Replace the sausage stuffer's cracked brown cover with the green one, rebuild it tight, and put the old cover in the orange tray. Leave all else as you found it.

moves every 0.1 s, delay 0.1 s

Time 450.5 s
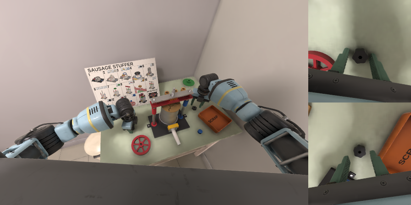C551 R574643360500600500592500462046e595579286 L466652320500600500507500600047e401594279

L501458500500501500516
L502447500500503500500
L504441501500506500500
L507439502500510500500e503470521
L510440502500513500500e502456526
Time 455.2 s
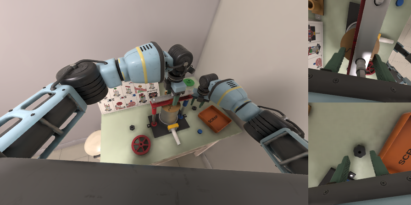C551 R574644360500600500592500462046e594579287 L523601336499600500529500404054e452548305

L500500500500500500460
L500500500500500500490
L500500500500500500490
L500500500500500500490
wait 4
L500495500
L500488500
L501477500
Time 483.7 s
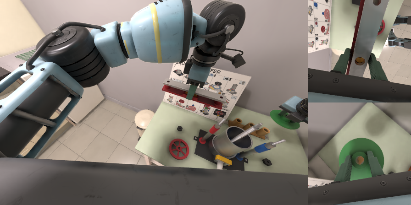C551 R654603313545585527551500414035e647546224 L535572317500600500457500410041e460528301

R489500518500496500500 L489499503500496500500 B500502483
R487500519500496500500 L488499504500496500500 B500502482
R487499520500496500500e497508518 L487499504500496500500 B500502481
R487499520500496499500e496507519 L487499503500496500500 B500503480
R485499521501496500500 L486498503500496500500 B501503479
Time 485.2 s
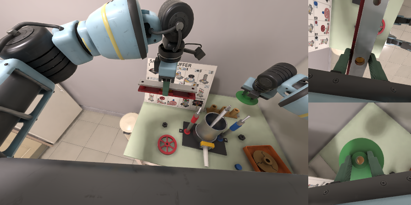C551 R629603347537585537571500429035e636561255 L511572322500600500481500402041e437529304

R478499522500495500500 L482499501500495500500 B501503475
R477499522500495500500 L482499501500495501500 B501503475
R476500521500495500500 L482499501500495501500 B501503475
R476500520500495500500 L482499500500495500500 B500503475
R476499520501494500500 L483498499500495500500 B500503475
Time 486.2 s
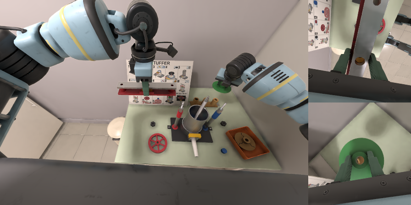C551 R603603369530585544583499444035e620565276 L493572322499600500500500400041e419530302

R475499517500495500500 L484499498500495500500 B500503476
R475501516500495500500 L484499498500495500500 B500503477
R475499514501495500500 L484499496500495500500 B500503477
R476499513500496500500 L485498497500495500500 B500503478
R476500513500496500500 L486499497500496500500 B501503478
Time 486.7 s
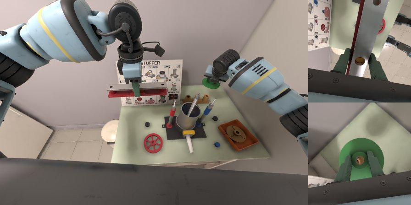C551 R589603378526585546588500452035e611564284 L484572321499600500509500400041e411530300

R476499513500495500500 L486499497500496500500 B501503479
R477500512500495500500 L486499497499496500500 B500502479
R477499511500496500500 L486498496499496500500 B500502480
R479499509501497500500 L487498495500496500500 B500502481
R479499509501496500500 L488499496501496500500 B500502481
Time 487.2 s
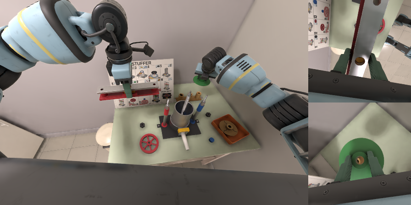C551 R576603385522585548591500459035e599563290 L476572319499600500517500402041e403531298

R480500509500496500500 L488499497500496500500 B500502482
R481499508500497500500 L489499497500496500500e489497494 B501503483
R482499507500497500500 L490499497500497500500 B501502484
R482499507500497500500 L490499497500497500500 B500502485
R484500506500497500500 L491498496500497500500 B500502486
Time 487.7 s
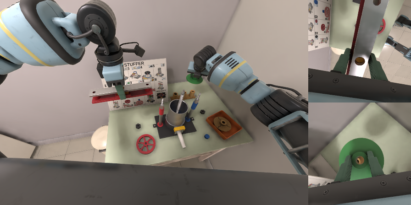C551 R567603388519585549594499465035e593563294 L471572317500600500523500403041e398530295

R486500505500497500500 L492498495500498500500 B500502487
R486499505500497500500 L492499497500498500500 B500501488
R487500504500498500500 L493499498500498500500 B500501490
R489500503500498500500 L494499497500498500500 B500501491
R490499503 L495498497500498500500 B500501491
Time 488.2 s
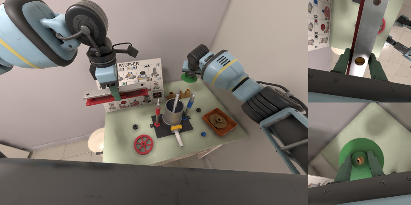C551 R559603391517585550595499469035e586562296 L466572316500600500527500404041e394531292

R491499503500499500500 L495499498500498500500 B500501492
R493500502500499500500 L496499498 B500501494
R493500502 L497499498500499500500 B500501495
R495499501501499500500 L498498499 B500501496
R497499501 L498498499 B500500497
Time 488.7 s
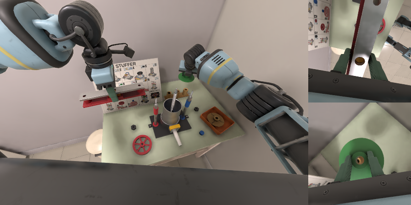C551 R555603393516585550596499471035e582561297 L464572315500600500530500405041e392531291

R498500500500499500500 B500500498
hold
R500499500 L500499500
L499499500500499500500
L500499500
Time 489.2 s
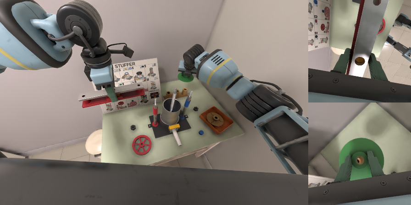C551 R554603393515585551596499472035e582561297 L464572315500600500531500405041e391531291

hold
hold
hold
R500493499
R499484497500499500500
R495471490500497500500
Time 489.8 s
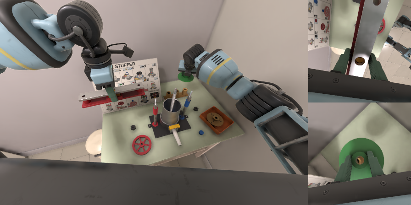C551 R554602393515585551596499473035e582561297 L464572315500600500531500405041e391531291

R490464480500495500500
R484459469500491500500
R480459461500489500500
R476463455499487500500
R474468451499486501500
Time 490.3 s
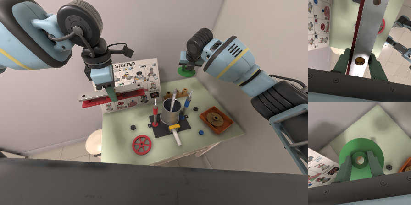C551 R546582378508584553599500487035e594556294 L464572315500600500531500405041e391531291

R474472449499485501500
R473476448499485500500
R472481447500485500500
R472485447500485500500
R476494453499487500500
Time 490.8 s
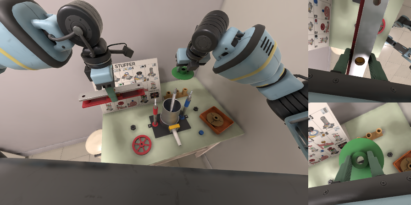C551 R533569354494585553599500511035e599554292 L464572315500600500531500405041e391531291

R481503463499490500500
R488510477499493501500
R494511490
R498508497
hold
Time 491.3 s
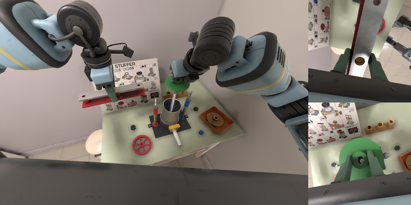C551 R525571337485585551596501527035e600557291 L464572315500600500531500405041e391531291

hold
hold
R501505499
R501511498
R501520499
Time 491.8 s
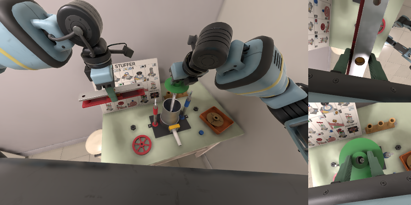C551 R525574337485585551596501527035e601558291 L464572315500600500531500405041e391531291

R500526499
R500530500
R500530500
R500531500
R500531499
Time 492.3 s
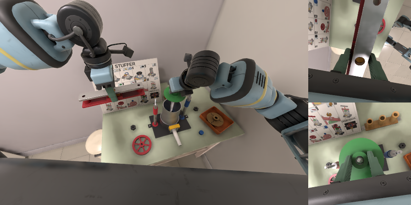C551 R525590337485585550596501527035e603567287 L464572315500600500531500405041e391531291

R500530499
R499530499
R499528500
R500524500
R500518500
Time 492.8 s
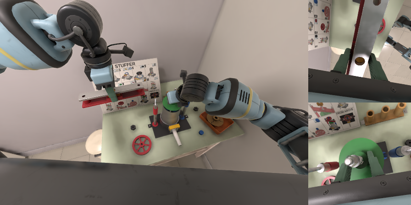C551 R525605337485585551596501527035e604574284 L464572315500600500531500405041e391531291

R500512500
R500505500
hold
hold
R500503499500500500520
hold
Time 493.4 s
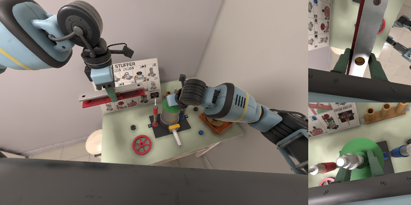C551 R525607337486585551596500527035e604575284 L464572315500600500531500405041e391531291

R501503500
hold
R503500499
R503494495
R505482489
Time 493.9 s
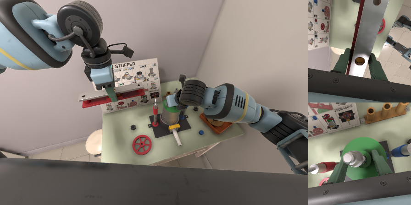C551 R525607336486585551596500527055e605575283 L464572315500600500531500405041e392531291

R506467482
R510456476499501500495
R515448473498502499500
R522448477495505498500e511467504 L503499501
R528452484493508498500e516455501 L507498502
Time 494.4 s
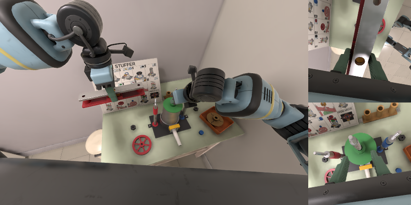C551 R529589327486585550597501525050e608567284 L464572315500600500531500405041e391531291

R535463495491511498500e520452495 L516498505
R540478507488513498500e519463491 L526497508
R541495518487515499500e516476490 L537497512500501500500
R540510526487516500500e510489492 L547496515
R538521530487516500500 L553496517500501500500
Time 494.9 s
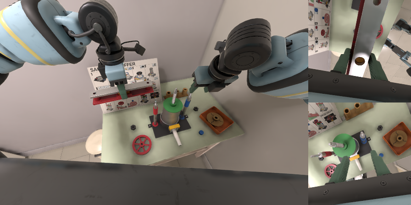C551 R550574328499594534600500502050e618547281 L477571319499600500530500405041e407529299

R534530531488514501500 L554496518
R530539530489513501500 L554498518500501499500
R526543529491512501500 L554498517
R522547528492511502500 L553499516
R520551527493510502500 L551501516501501500500
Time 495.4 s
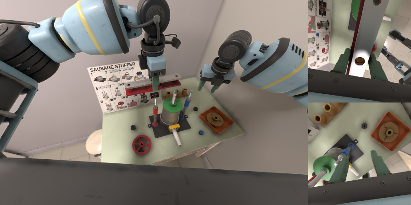C551 R565591342503599514598500479050e617553281 L503570328500600499529499404041e430528305

R517555524494508502500 L545503515
R514557521495507502500 L535505512
R511560518496506501500 L522507508500501499500
R508562514497505501500 L510508504
R505559510498503501500 L503506502
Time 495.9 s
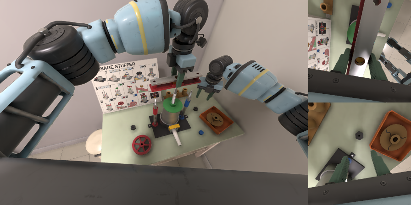C551 R575620355500600502593500464050e608564285 L524572335500600500528500404041e454529303

R502549506499502500500
R500535503
R499524500 L499498499
R500513500
hold
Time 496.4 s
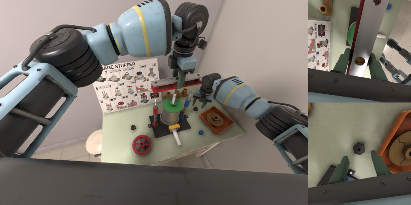C551 R577644358500600499592500460050e600574286 L525574335500600500527500404041e455530304

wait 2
R500500500
hold
L500502500
L500506500
L500511500
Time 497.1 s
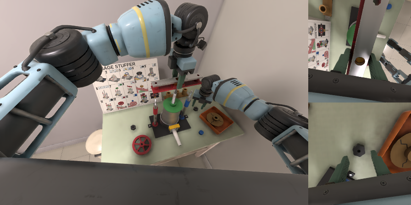C551 R577644358500600500592500460050e600574286 L525575335500600500527500404041e455530304

L500514500
L500515500500499500500
L500514500
L500511500
L500507499
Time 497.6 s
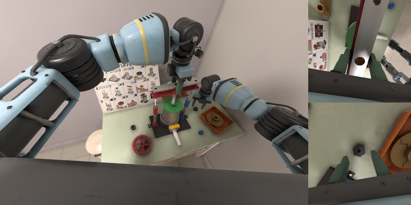C551 R576644358500600500592500460050e600574286 L525584335500600500528500404041e454535304

L500502499
hold
hold
L501499500
hold
L501500499
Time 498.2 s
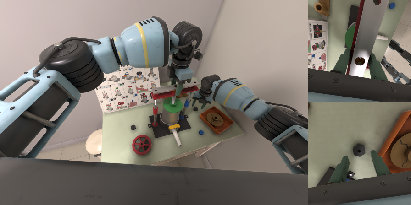C551 R577644358500600500592500460050e600574286 L525585335500600500528500404041e454535304

L501502499
L500503500
L500503500
hold
hold
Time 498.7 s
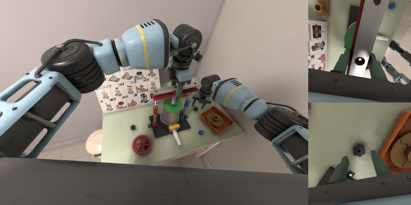C551 R577644358500600500592500460050e600574286 L525586335500600500528500404041e454536304

L500499500
hold
L500500500
L500503500
L500507500
L499509500
L499508500500501500500
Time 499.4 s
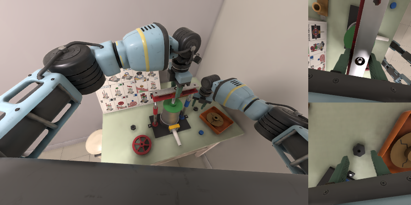C551 R577644358500600500592500460050e600574286 L525589335500600500528500404041e454537305

hold
hold
hold
L500499499
L500500500
L500506500
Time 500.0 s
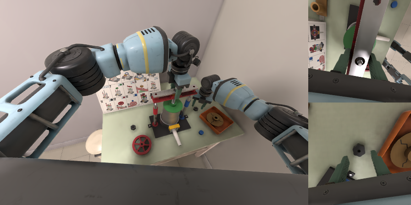C551 R577644358500600500592500460050e600574286 L525591335500600500527500404041e454538305

L500512500
L500518499
L500519500
L500516500
L500512500
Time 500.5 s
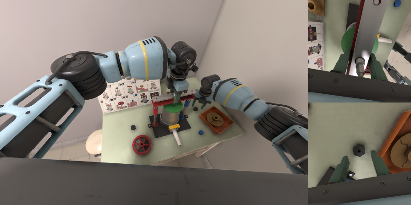C551 R577644358500600500592500460050e600574286 L525600335500600500527500404041e453543305

hold
hold
hold
hold
L500502500
L500501500500500500518
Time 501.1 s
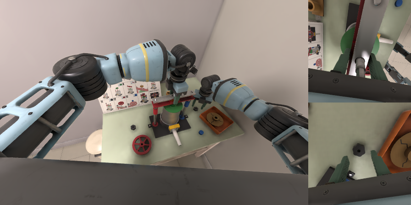C551 R577644358500600500592500460050e600574286 L525600335500600500527500404041e454543305

hold
hold
hold
L500499500
L500493500
L500486500
